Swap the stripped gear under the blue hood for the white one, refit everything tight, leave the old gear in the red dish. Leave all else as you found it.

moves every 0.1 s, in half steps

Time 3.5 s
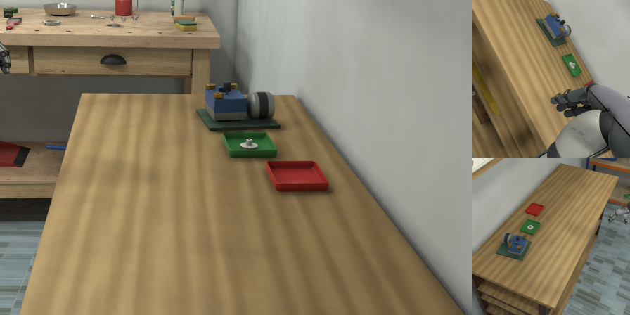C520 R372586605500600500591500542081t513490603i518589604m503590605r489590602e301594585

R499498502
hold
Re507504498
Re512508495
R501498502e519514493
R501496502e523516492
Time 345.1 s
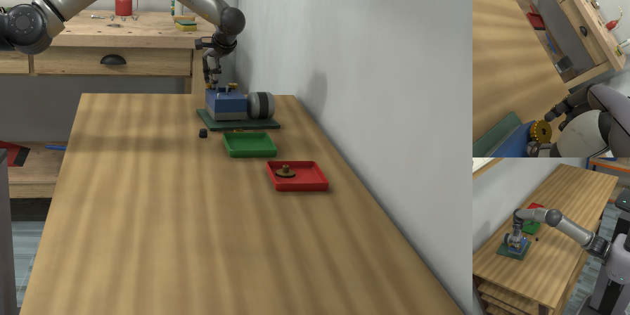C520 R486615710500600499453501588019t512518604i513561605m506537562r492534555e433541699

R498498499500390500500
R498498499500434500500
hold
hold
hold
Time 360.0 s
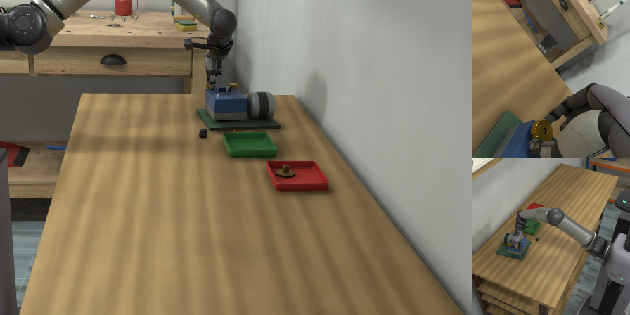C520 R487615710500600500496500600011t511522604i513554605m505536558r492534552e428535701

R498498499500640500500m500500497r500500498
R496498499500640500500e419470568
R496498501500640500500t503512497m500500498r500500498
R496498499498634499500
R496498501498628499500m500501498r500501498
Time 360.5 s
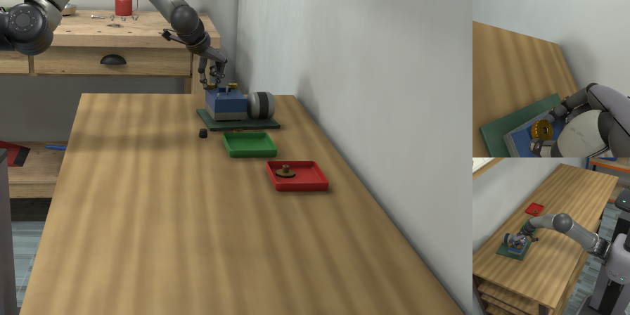C520 R487615710499600500586501552010t511523604i513555605m506536555r492534549e411529715

R496498501499616498500
R498498501501604498500e439562592
R498496501501594498500t502510497r500501499
R498496501500592500500
R498498501498598499500
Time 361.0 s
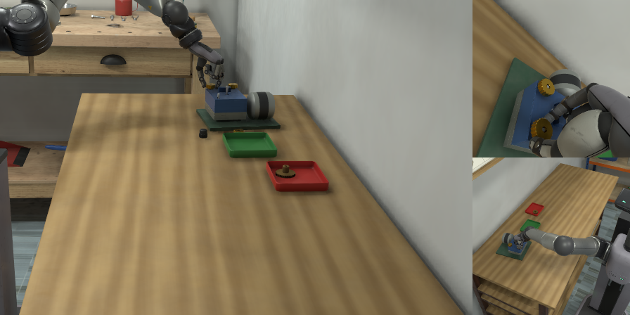C520 R487615710500600501597501475011t512524604i513556605m505537553r492536547e398543735

R498498501500604500500e483658570
R498498501500616500500
R498498501500628500500
R498498499500638500500e570586490
R498498499498642499500
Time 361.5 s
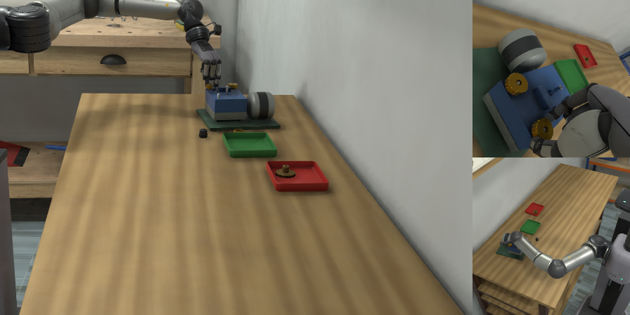C520 R487615710500600501541501409010t512524604i513556605m505537553r492536547e401572744

R498498499500644500500
R498496499499638502500
R498496499499600502500
hold
R496496501502518501500
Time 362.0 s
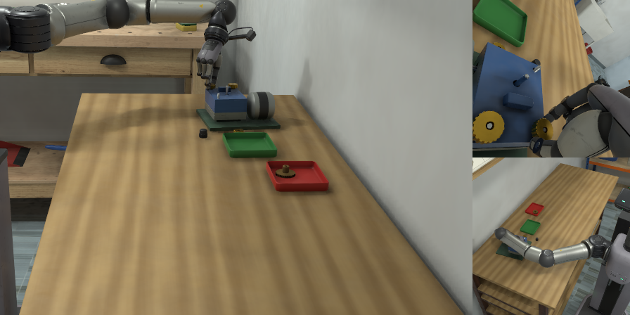C520 R487615710501600499458499409010t512524604i513556605m505537553r492536547e419574734

hold
hold
R498496499502494501500t502508498i501489497
R498496499500480500500t500503499i500496499
R498498499500442500500t500499500i500501500
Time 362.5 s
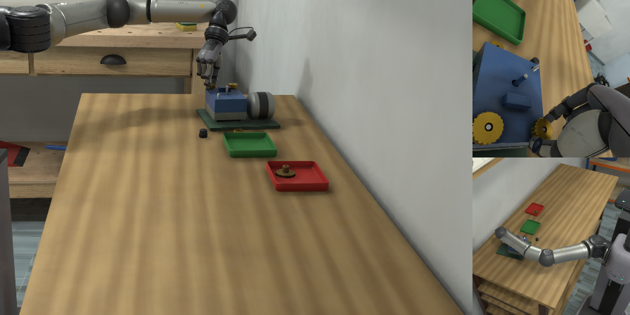C520 R487615710500600500460500408011t513523604i513556605m506537553r492536547e419574734

R498498501500404500500t500498500i501502500
R498496501500376500500t500497500i501503500e401486550
R496496499500366500500
R499498498498362499500i500501500e413450526
R499498498499364498500
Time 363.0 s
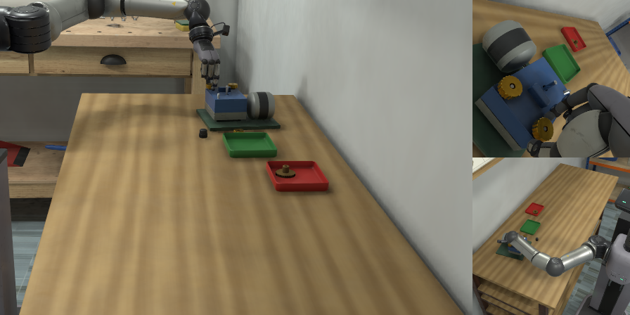C520 R487615710499600502544502410016t513520604i513560605m506537553r492536547e401568743

R499496498499372498500e460382482
R497496497499380498500t500499500m500500501r500499501
R497498495499392498500
R497498495499404498500m500499505r500499504e549330364
R497498497499412498500t500499501m500500505r500499505e565352332
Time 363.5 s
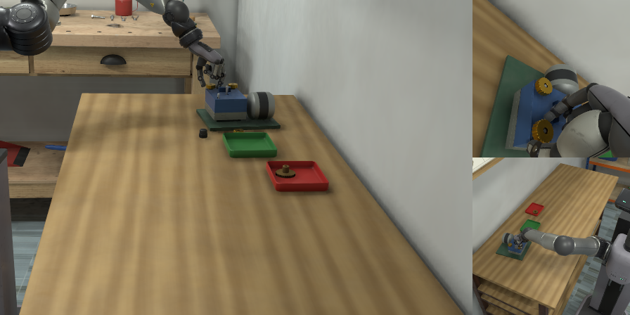C520 R487615710500600501597501477017t513519604i513560606m505537555r492535549e400536729

R498498499498414499500m500500505r500499505e572386315
R498500499498410499500m500500505r500499504e571426325
R498500499498404499500t500499500i499501500r500500503e557468381
R498500501500396500500e544504451
R499498502501382498500e544532507
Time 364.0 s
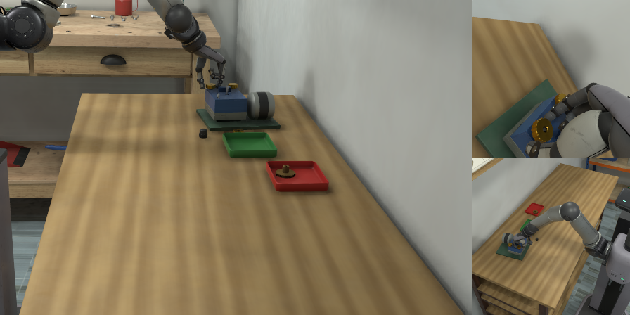C520 R486615710499600500589501545018t512518605i513561606m506537562r492534555e412521699

R499498502501370498500e554556537
R498496499501364498500e565566532
R496498499500362500500
R496498499500362500500e573560478
R497500497500362500500
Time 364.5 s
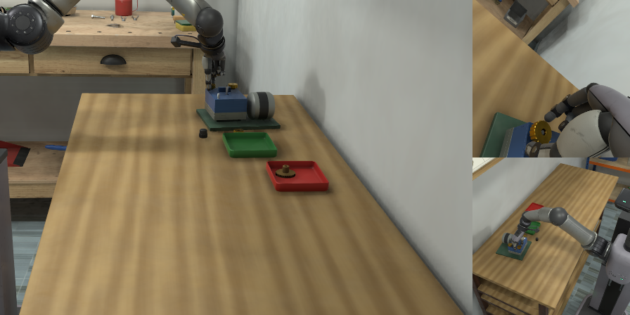C520 R487615710500600500509500600019t512518605i512561606m506537562r492534555e426533701

R496498499500364500500
R496498499499386502500
R498498499500430500500
R498498499500470500500
hold
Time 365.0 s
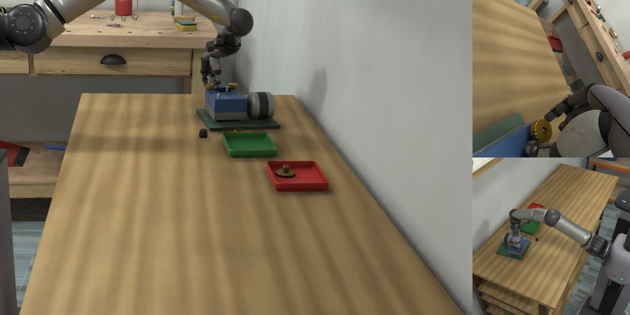C520 R487615710500600500441500580019t513518605i512561605m506537562r492534555e435543697

Rt499500500
hold
Rt499505500i500494500
R498498499498502499500
R498498499500506500500t500505500i501494500
R498498499500510500500t501500500i500497500
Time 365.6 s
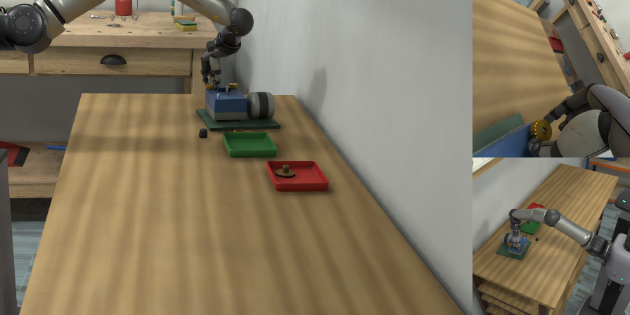C520 R487615710500600500441500581013t512522605i513557606m506537562r492534555e435543697

R498498501500522500500t501505499i501494499e492494506
R498498501500542500500t501511497i501489496m500500497r500500498
R498498501500572500500t501515496i502486495
R498498501501604498500r500500497e454450520
R498498499501628498500t502515496i502487496m500500497
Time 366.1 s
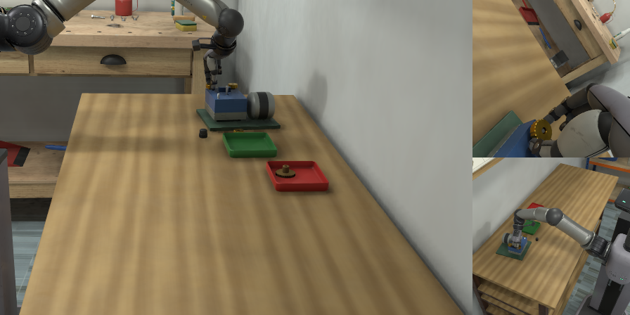C520 R487615710500600500477500597011t512522604i513554605m506537559r492534553e430537699

R498498499500640500500r500500498e429446543
R498498499500644500500m500500497r500500498
R498498499500644500500e417470567
R496498499500642500500m500500497r500500498
R496498499498640499500
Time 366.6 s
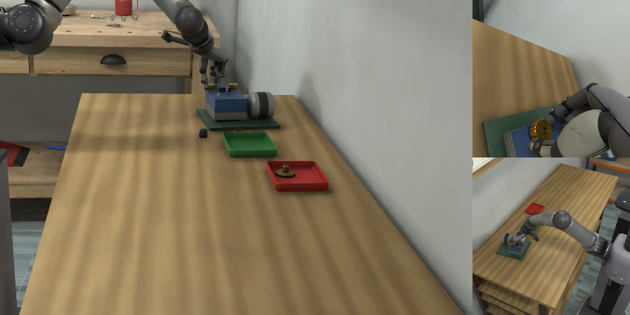C520 R487615710499600500575500566010t512523604i513554605m506537555r492534550e414528711

R496498501498632499500m500500498r500500498
R496498501499616498500e432544592
R498498501501600498500m500501499r500501498e439580607
R498498501501592498500
R499498502500594500500
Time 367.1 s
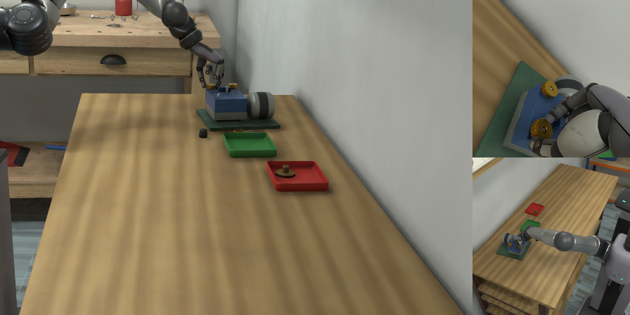C520 R487615710500600501599500485010t512524604i513556605m506538553r492535548e399540732

R498498501498598499500e468656584
R498498501500608500500t503513496i503485495r499501499
R498500501500622500500
R498500499500636500500e553610504
R500498500498644499500
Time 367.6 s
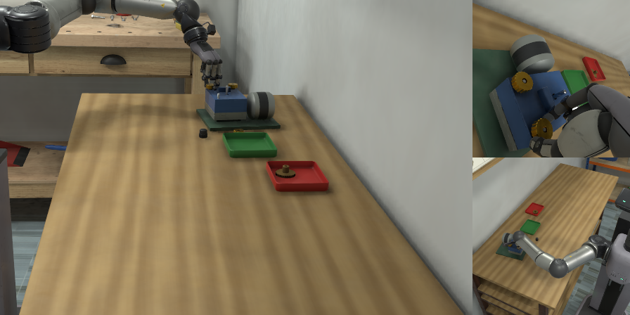C520 R486615710500600501554501416010t512524604i514556605m506538553r491536546e399569744

R500498500498646499500
R500498500500646500500e613516444
R498498499500628500500
R496498499499582502500
Rt506512497i500485496
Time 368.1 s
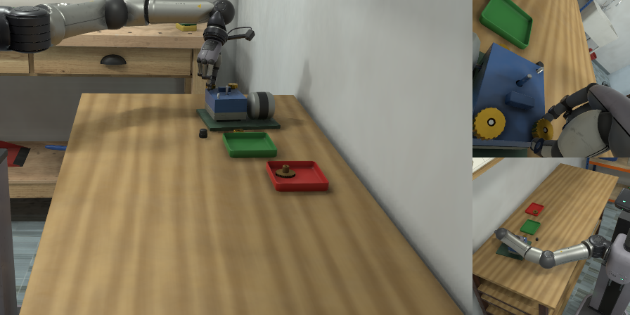C520 R487615710501600499461499408010t510524604i515555605m506538553r491536546e419575734

R496498501502510501500
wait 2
Rt504508498i501491498
Rt500501500i500499500
Rt500499500i500501500
Rt500497500i500502500
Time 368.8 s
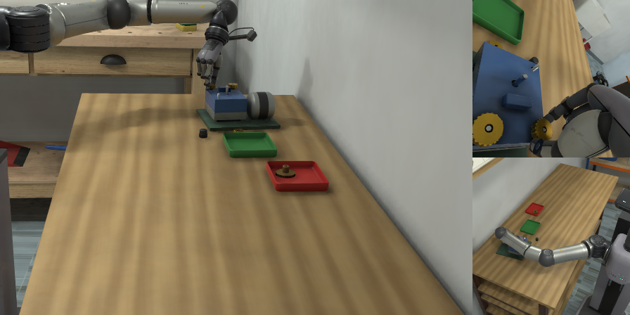C520 R487615710500600500457500410012t511523604i513557606m506538553r491536546e420574733

Rt500496500i500503500
R498498499t500495500i500505500m500500501r500499501
Rt501496500m500499505r500499504
Rt502498500i500504499m500500505r501498506
Ri500501499m500500505r501499506
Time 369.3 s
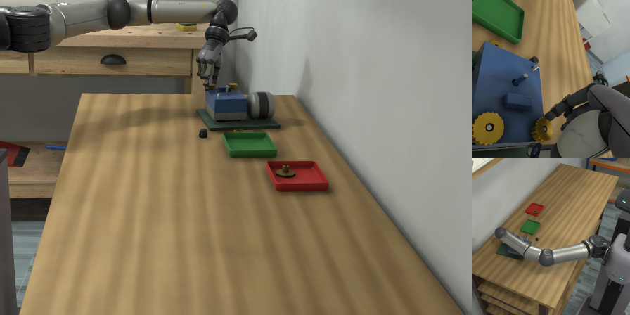C520 R487615710500600500457500410020t511517604i513562606m506537557r491535550e420574733

Rm500500505r500499505
Ri500499500r500500503
hold
R499488498500498500500r500500501
R499464496500494500500e499468498
